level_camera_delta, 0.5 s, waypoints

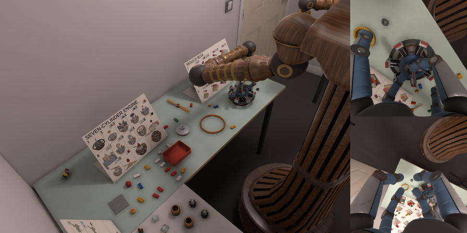R 651 849 1390, 0 100 0, -90 0 -44, 43, tips 0 -32 179, 32 0 179, 0 31 179, -32 0 179. L 363 1060 1337, 1 100 0, 72 -1 -69, 10, tips 0 15 163, 123 0 174, -1 -14 163, -123 0 174. Base. Camera 1965, -6 70 72, 100 9 0

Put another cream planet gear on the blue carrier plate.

R500500500500500500499t500499500i500500500m500500500r500500500 L494501499499495501490t500497498i505500497m499504498r494500496 B500500500
